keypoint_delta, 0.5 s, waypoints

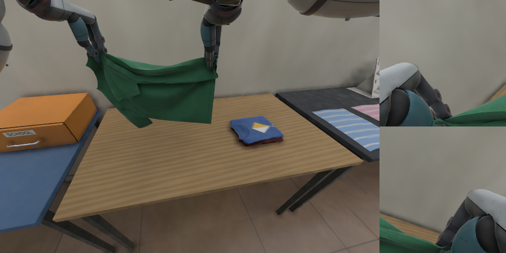R 64 121 475, 4 97 25, 13 -25 96, 0, tips 19 47 153, 28 63 155, 5 62 154. L -316 117 528, 3 97 25, -8 25 -96, 0, tips 19 -47 153, 33 -63 155, 5 -62 154. Base. Head 8 40. Camera 1337, 0 64 76, 100 0 0

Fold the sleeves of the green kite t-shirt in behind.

R500500499500499501500499501t505529488i501480491m501490495 L500500500500499499500499499t505471489i496520491m502509495 B527419559
